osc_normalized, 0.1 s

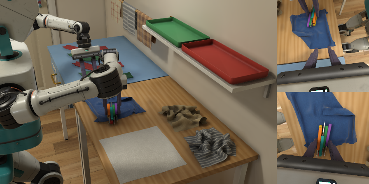R 438 -50 805, 1 0 -100, 96 -29 0, 44. L 407 163 850, 0 -44 -90, -100 0 0, 40. Base. Camera 96 -1138 1554, 34 80 -50, 92 -39 0

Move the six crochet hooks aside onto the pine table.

[-0.010, -0.008, 0.002, 0.005, -0.003, -0.010, 0.40, 0.000, 0.000, 0.000, 0.000, 0.000, 0.000, 0.38, 0.000, 0.000, 0.000]
